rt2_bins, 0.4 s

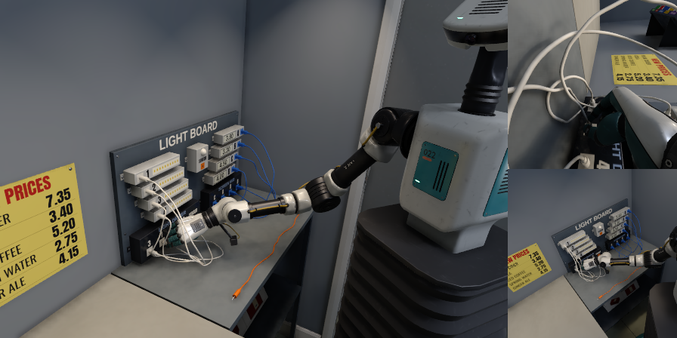R 548 -498 43, 59 -51 -63, 75 63 19, 0, tips 16 36 124, 16 57 126, 6 43 74, -10 40 65, -22 40 59. Base. Camera 702 439 701, -39 -84 -38, -92 40 6

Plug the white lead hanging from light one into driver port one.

0 130 127 128 128 128 128 255 127 124 130 127 133 130 128 128 126 128 128 127 128 128 127 128 128 128
